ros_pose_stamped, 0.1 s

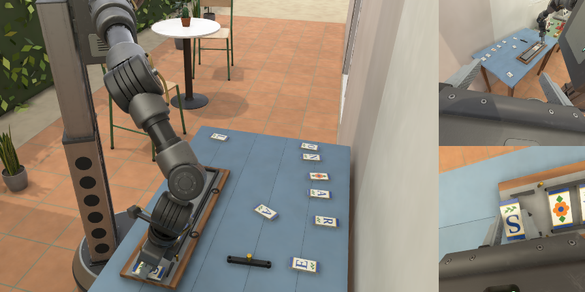R 83 -758 45, -32 19 -93, 49 87 0, 34. L 340 258 495, 16 -93 -33, -98 -11 -17, 110. Camera 102 -1443 798, 19 83 -53, 97 -23 0
right_pose: {position: {x: 0.0834, y: -0.7578, z: 0.0451}, orientation: {x: -0.251, y: -0.949, z: -0.049, w: 0.183}}
right_gripper: {position: 0.0338}
left_pose: {position: {x: 0.3397, y: 0.2576, z: 0.4954}, orientation: {x: 0.574, y: -0.579, z: 0.474, w: 0.332}}
left_gripper: {position: 0.1100}

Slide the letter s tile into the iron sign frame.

right_pose: {position: {x: 0.0835, y: -0.7560, z: 0.0351}, orientation: {x: -0.251, y: -0.949, z: -0.048, w: 0.183}}
right_gripper: {position: 0.0198}
left_pose: {position: {x: 0.3399, y: 0.2576, z: 0.4954}, orientation: {x: 0.574, y: -0.579, z: 0.474, w: 0.332}}
